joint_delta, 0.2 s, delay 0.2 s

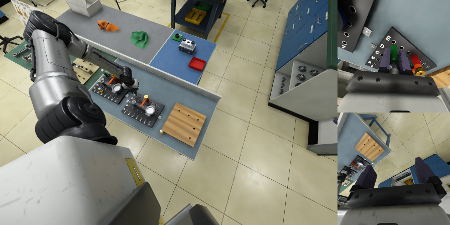R joints 117 29 -98 84 113 -98 55, 555 -146 565, 0 0 -100, 0 -100 0, 94. L joints 19 93 -77 106 71 -33 -99, 218 568 72, 0 0 -100, 85 -53 0, 19. Torso joints 491. Base. Head 57 69. Camera 190 47 794, 19 30 -93, 84 -54 0

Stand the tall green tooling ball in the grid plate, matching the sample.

L495484497485489505505481 B500500500 E499500
